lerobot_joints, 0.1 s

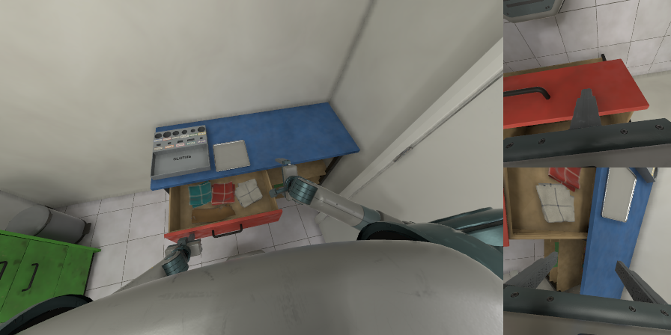R joints 2 38 -43 127 -6 -75 147, 486 -227 894, 67 -1 -74, 74 -1 67, 128. L joints -6 41 -59 111 -17 -61 74, 338 226 719, 52 0 -85, 0 100 1, 0. Torso joints 897. Base. Head -12 58. Camera 117 -14 1608, 52 -11 -85, -21 -98 0
{"right_j1.pos": 1.8, "right_j2.pos": 38.4, "right_j3.pos": -43.1, "right_j4.pos": 127.3, "right_j5.pos": -6.0, "right_j6.pos": -75.0, "right_j7.pos": 147.4, "right_grip.pos": 100, "left_j1.pos": -6.4, "left_j2.pos": 40.5, "left_j3.pos": -58.7, "left_j4.pos": 111.4, "left_j5.pos": -17.2, "left_j6.pos": -61.1, "left_j7.pos": 74.0, "left_grip.pos": 0, "t1.pos": 896.8, "forward.pos": 0.0, "left.pos": 0.0, "turn_left.pos": 0.0, "pan.pos": -12.0, "tilt.pos": 58.1}

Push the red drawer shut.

{"right_j1.pos": 1.9, "right_j2.pos": 38.4, "right_j3.pos": -43.1, "right_j4.pos": 127.2, "right_j5.pos": -5.9, "right_j6.pos": -75.0, "right_j7.pos": 147.4, "right_grip.pos": 100, "left_j1.pos": -4.2, "left_j2.pos": 39.2, "left_j3.pos": -58.1, "left_j4.pos": 108.3, "left_j5.pos": -19.6, "left_j6.pos": -58.6, "left_j7.pos": 74.8, "left_grip.pos": 0, "t1.pos": 896.6, "forward.pos": -0.1, "left.pos": 0.0, "turn_left.pos": 0.0, "pan.pos": -12.0, "tilt.pos": 58.1}
